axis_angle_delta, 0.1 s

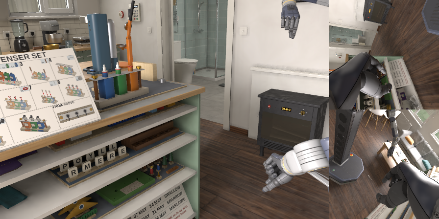R 270 -438 1146, 0 0 -100, -4 100 0, 18, tips 15 24 124, 15 70 126, 7 43 74, -10 40 66, -21 39 59. L 388 200 739, 56 -13 -82, 25 97 1, 17, tips 15 -24 124, 15 -69 126, 6 -44 74, -10 -40 66, -22 -39 60. Base. Camera 485 1002 1247, 26 -91 -32, -96 -26 -3

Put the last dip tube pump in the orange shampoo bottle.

right position: 0.0 0.0 0.0; gripper: 1.8; thumb: 0.0 0.0 0.0; index: 0.0 0.0 0.0; middle: 0.0 0.0 0.0; ring: 0.0 0.0 0.0; little: 0.0 0.0 0.0
left position: 1.3 -2.4 -2.3; rotation: -0.32 -0.90 0.31 2.6; gripper: 1.7; thumb: 0.0 0.0 0.0; index: 0.0 0.1 0.0; middle: 0.0 0.0 0.0; ring: 0.0 0.0 0.0; little: 0.0 0.0 0.0
base: 0.0 0.0 0.0
